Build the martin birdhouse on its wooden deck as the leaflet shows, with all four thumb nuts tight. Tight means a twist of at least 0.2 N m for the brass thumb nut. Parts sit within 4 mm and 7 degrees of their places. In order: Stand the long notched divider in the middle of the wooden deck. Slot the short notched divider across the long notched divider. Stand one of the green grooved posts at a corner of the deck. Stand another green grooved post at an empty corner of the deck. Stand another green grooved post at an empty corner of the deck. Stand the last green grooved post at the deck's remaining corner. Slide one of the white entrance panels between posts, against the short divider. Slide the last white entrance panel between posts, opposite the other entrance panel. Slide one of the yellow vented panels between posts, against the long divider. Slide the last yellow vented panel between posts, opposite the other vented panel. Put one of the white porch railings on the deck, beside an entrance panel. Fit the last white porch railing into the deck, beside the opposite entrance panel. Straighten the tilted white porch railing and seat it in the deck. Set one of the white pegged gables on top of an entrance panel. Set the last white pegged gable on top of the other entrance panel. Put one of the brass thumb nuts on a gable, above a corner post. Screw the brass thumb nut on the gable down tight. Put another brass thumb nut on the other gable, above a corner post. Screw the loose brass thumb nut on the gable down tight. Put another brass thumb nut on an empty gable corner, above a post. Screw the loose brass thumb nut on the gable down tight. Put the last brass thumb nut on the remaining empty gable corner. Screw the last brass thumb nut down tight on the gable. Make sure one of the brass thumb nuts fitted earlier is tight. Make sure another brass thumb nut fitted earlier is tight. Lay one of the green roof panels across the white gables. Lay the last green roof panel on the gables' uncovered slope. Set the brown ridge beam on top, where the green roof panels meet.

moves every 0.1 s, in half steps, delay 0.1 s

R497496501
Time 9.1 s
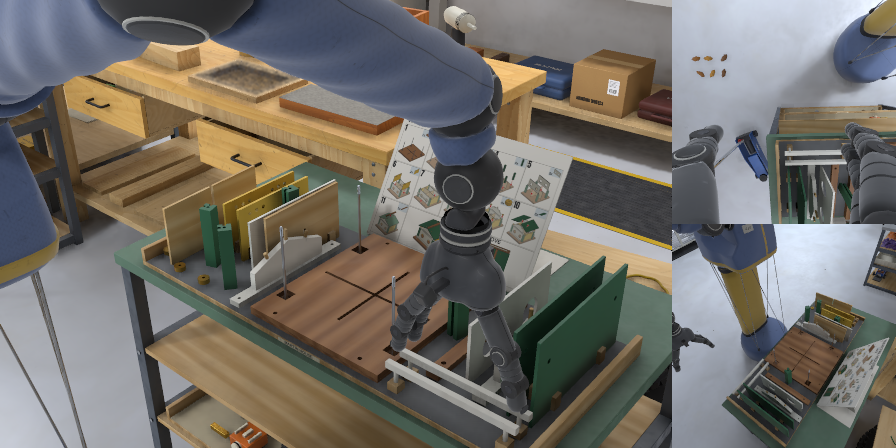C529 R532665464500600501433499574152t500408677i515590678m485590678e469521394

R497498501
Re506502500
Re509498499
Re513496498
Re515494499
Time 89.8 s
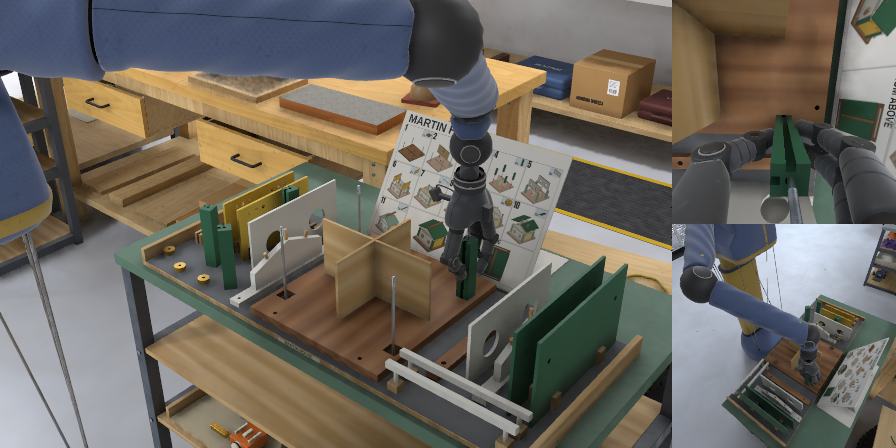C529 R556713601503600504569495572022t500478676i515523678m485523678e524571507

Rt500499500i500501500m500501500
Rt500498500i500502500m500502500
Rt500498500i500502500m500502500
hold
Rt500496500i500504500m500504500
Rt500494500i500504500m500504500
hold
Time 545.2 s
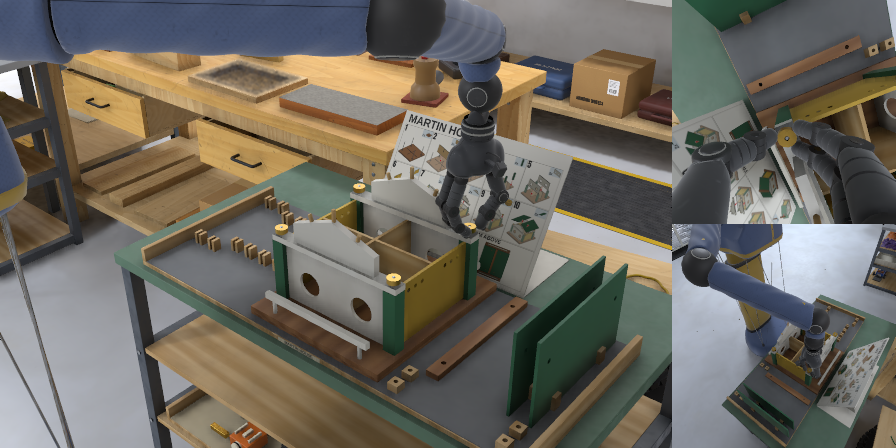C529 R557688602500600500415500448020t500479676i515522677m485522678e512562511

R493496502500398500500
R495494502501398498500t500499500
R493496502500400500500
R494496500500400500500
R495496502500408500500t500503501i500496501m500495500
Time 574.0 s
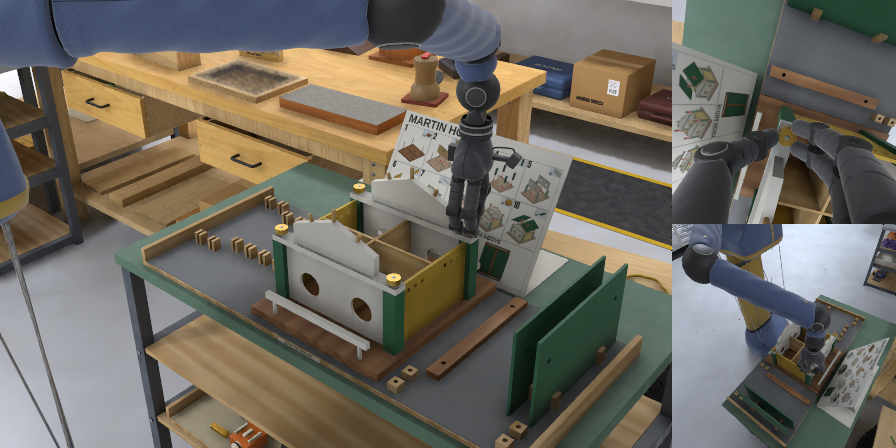C529 R557688602500600499436500423013t500482675i515518677m485519678e512561511

R499496496500600500500
R497496497500584500500
R496496499500544500500
hold
Rt500508497i500495498m500491497
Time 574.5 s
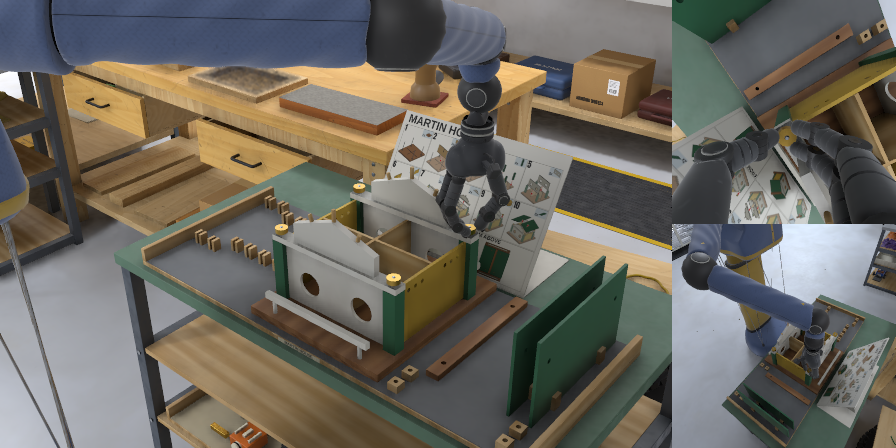C529 R557689602500600500402500480013t500483675i515518677m485519677e512566508

Rt500507498i500496499m500492498
Rt500505499i500497500m500495499
Rt500501500i500499500m500499500
Rt500499500i500501500m500501500
Rt500498499i500502499m500503499
Rt500498499i500503499
hold
Rm500501500
Rt500498501i500500501
R497496501500484500500t500498501i500501501m500501501
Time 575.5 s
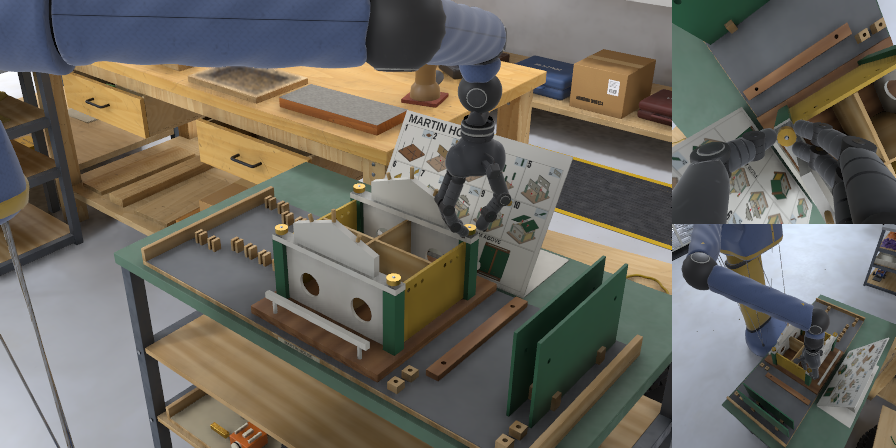C529 R557688602500600500402500479020t500479675i515522677m485522677e512566508

R497496503500446500500t500497501e502488520
R496496505500412500500
R495496502498400499500
R495494502500400500500e501476522
R493496502500400500500t500499500i500501500
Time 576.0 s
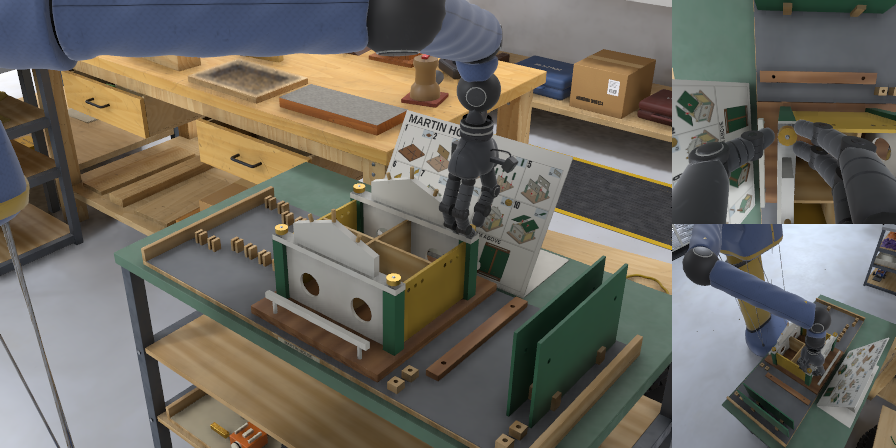C529 R557688603500600499444499417024t500476676i515522678m485523678e512560512

R493494502503400499500
R492498499500400500500
R494494500500414500500t500504500i500496500m500495500
R493496502500448500500
R498496499500496500500t500504500m500495500
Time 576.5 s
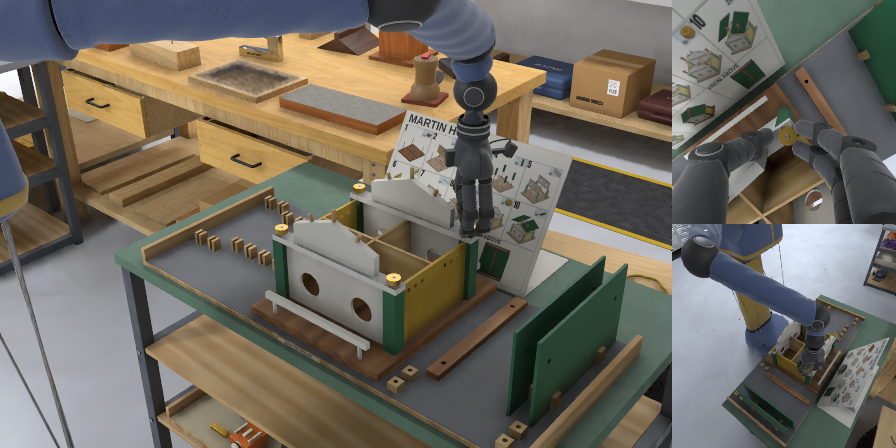C529 R556688603501600499521499402020t500478676i515522678m485521678e512554514

R500496500500552500500t500500499i500499500m500499500e501518504
R500496500500588500500t500503499i500497499m500496498
R500496500501600498500t500508497i500494498m500492497
R501498498501600498500t500513495i500490496m500489495
R501498498500598500500e501530503
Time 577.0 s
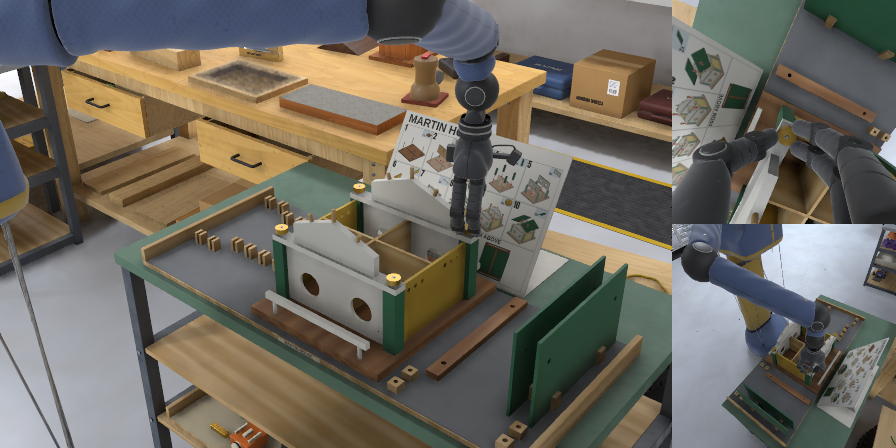C529 R557688603501600500449500414013t500483675i515519677m485519678e512560511

R499498497500598500500t500510496i500491497m500488496
R499498497500600500500
R499498496500592500500
R499498497500556500500
R496498499498520499500
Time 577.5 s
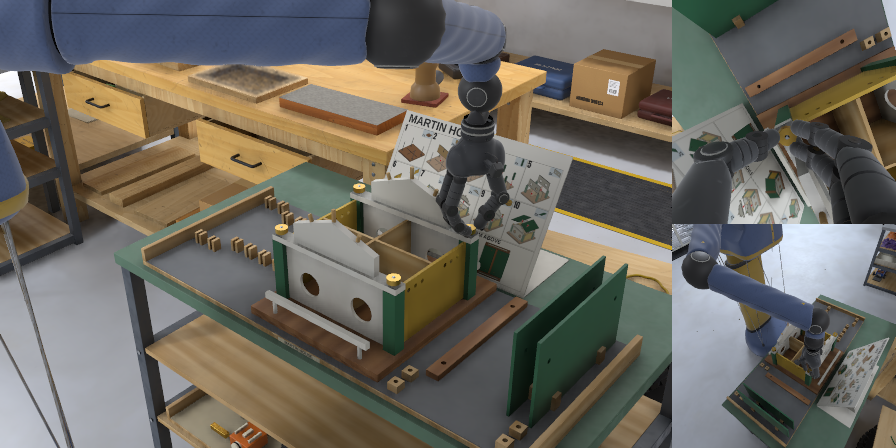C529 R557688602500600500402500478012t500483675i515518677m485519678e512566508

hold
Rt500508497i500494498m500490497
Rt500504499i500497499m500494498
Rt500501500i500499500m500498500
Rt500499500i500501500m500501500
Rt500498500i500502500m500502500
Ri500502500m500502500
hold
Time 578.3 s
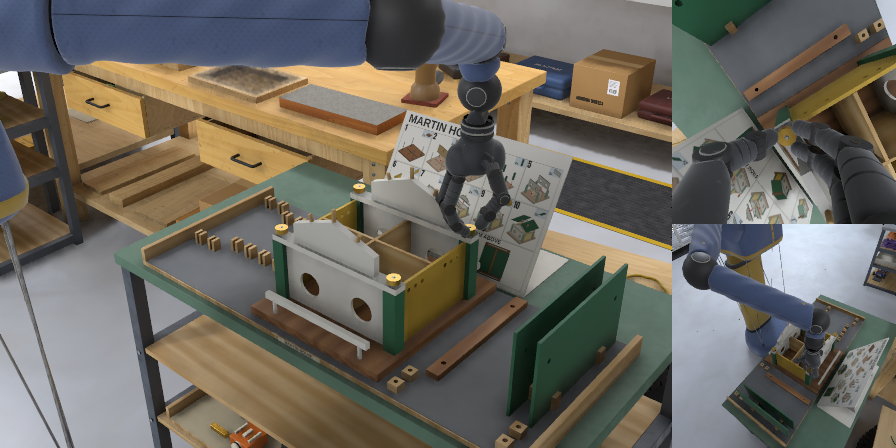C529 R557688602500600499402500480017t500480675i515520677m485521678e512566509

hold
hold
R497496501500492500500m500501499
R497496503500456500500e498492512
R496496505500420500500
R494496504500402500500
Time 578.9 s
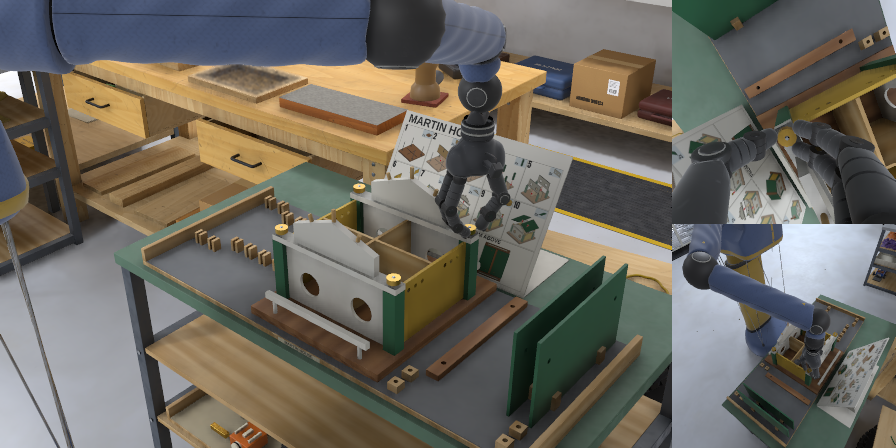C529 R557688602500600499409500458019t500480675i515521677m485522677e512564510

R495496502500400500500e500476519
R495494502502400501500m500499500
R493494502502400501500i500499499
R492496499500400500500i500499499
R493496502501406498500t500501501i500501500m500498501e498476516
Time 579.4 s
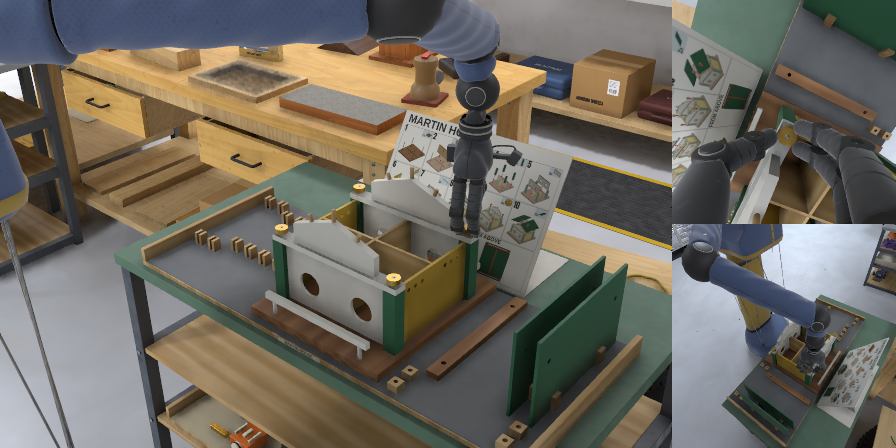C529 R557688603500600499483500401019t500480675i515521677m485522677e512556513

R493496502500438500500i500502501m500497501
Ri500502501
R500496500500534500500m500499500
R503498499500582500500t500506498i500495499m500495498
R501498498500600500500t500510495i500491497m500491496
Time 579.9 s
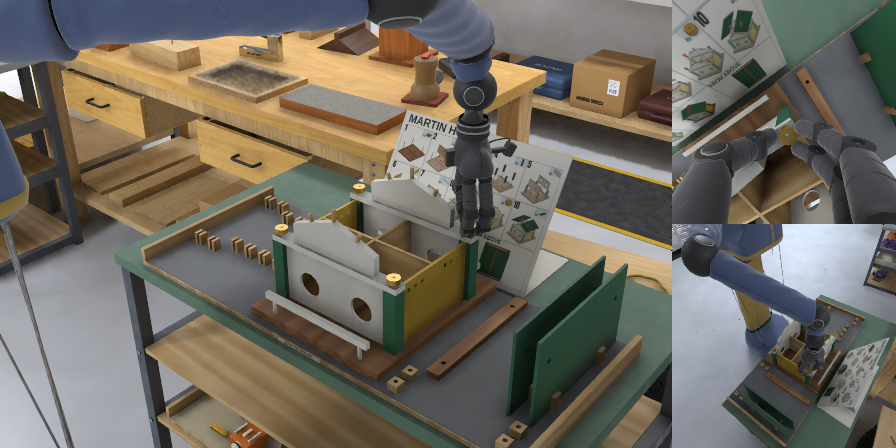C529 R557688603500600499490499400018t500481676i515523678m485521678e512556513

R500496500501600498500t500513495i500490497m500489496
R501498496499598497500t500511495e500530500
R499496496500598500500t500511496i500491498m500490497
R499496496500598500500
R498498495500598500500
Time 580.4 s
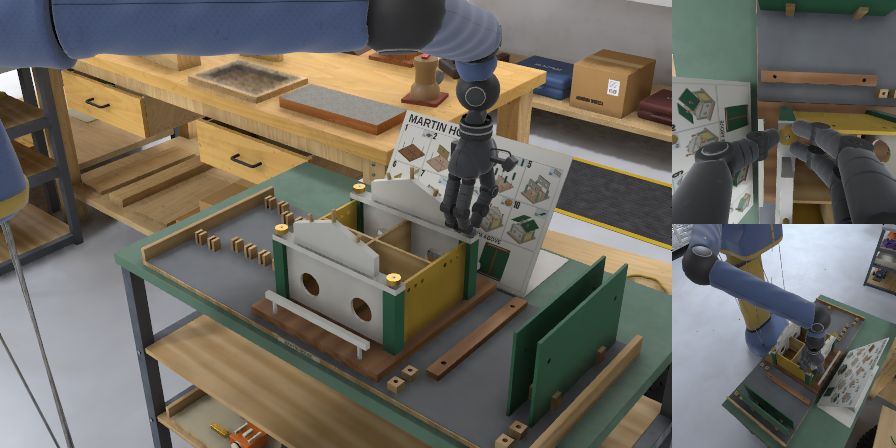C529 R557688602500600500418500442013t500483675i515519677m485519677e512564510

R497498497500570500500t500512496m500490497
R496498499500528500500
hold
hold
Rt500507497i500496498m500492497
Rt500502499i500499499m500498499
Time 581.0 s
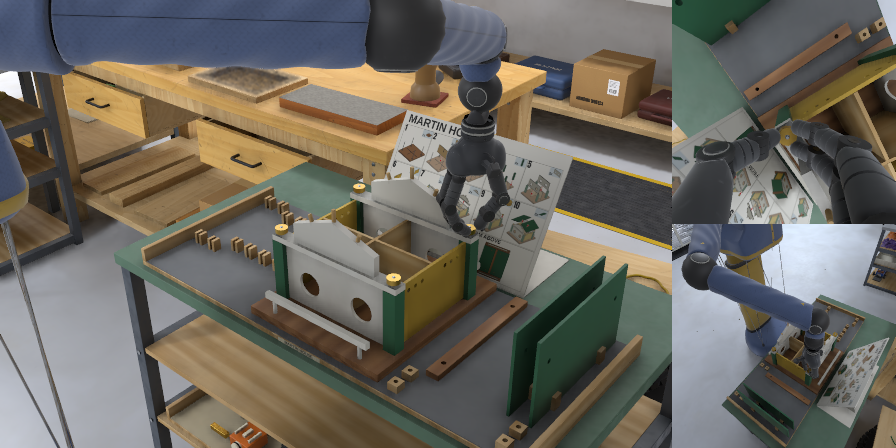C529 R557688602500600500402500479015t500482676i515519677m485521678e512566508

Rt500499500i500501500m500501500
Rt500498500i500502500m500502500
Rt500497500i500504500m500503500
Rm500503500
Rt500498500
Ri500501500m500501500
R496496501500488500500t500498500e500492513
R496496501500450500500t500497501i500500501
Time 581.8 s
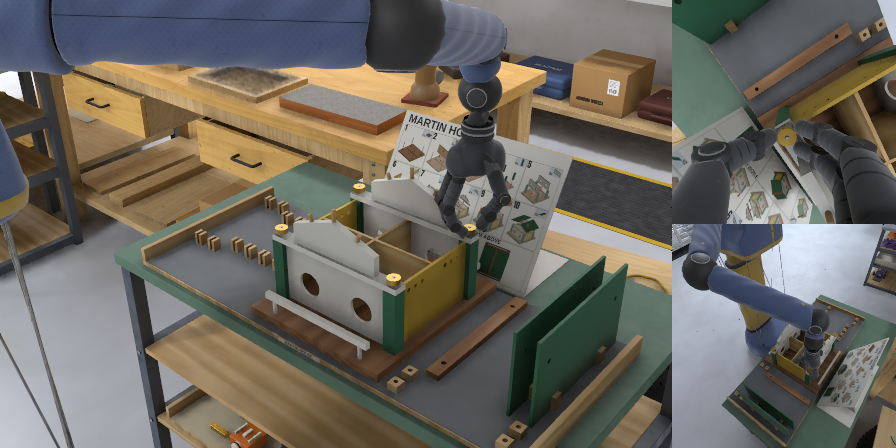C529 R557689602500600500402500478021t500479676i515523677m485524678e512565509

R496494505500414500500t500497501
R494498504500400500500
R494494504500400500500
R496494501500400500500t500499500
R495496502501400498500
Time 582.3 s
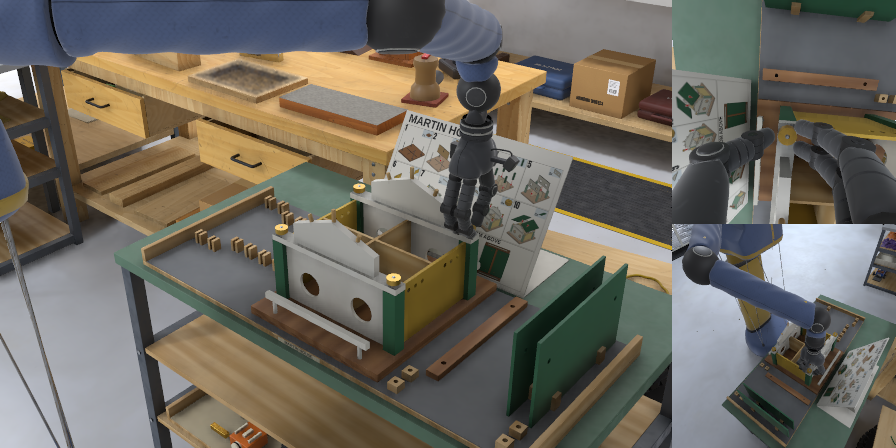C529 R557688603500600499459499409024t500476677i515523678m485524678e512559512

R493496502501402498500
R492496499500412500500t500505500i500495500m500495500e497474520
R494496500500444500500
R496494501500488500500t500505500i500495500m500495500
R500494500500546500500t500501499i500498499m500499499
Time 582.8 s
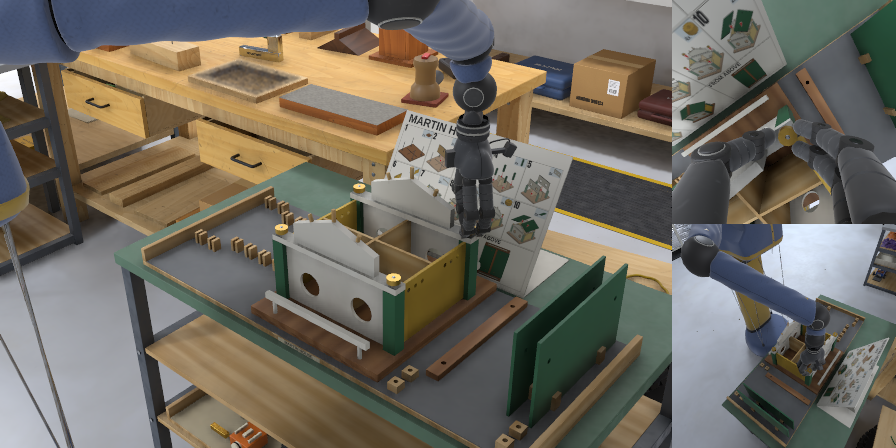C529 R556688603501600499520499402018t500480677i515521679m485521678e512553513

R502498501500586500500t500503498i500495498m500497498
R500498500500600500500t500508497i500492497m500492497
R498496499500600500500t500512495i500490496m500489496
R499498497500600500500i500492497e502532501
R499498497500600500500t500511496i500492497m500488496
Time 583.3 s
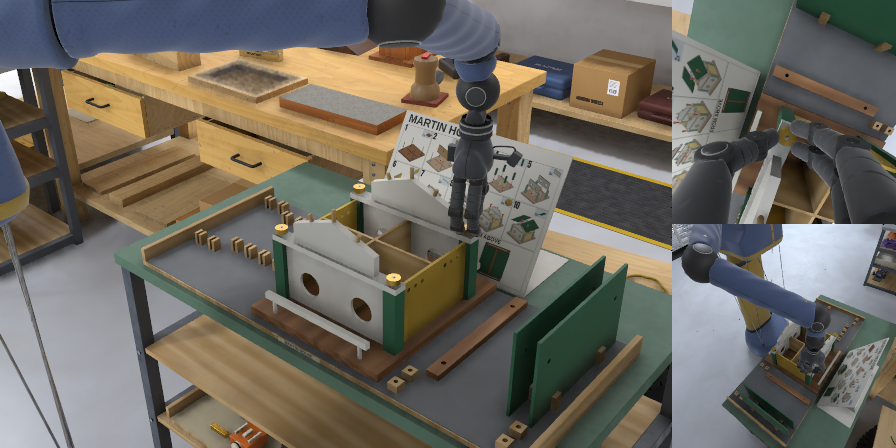C529 R557688602500600499443500418012t500483675i515517677m485520678e512561511

R497498497500600500500
R497498497500594500500m500487496
R496498499498562499500i500494498
Rt500507498i500497500m500489497
R495502502500504500500t500502500i500501501m500492498
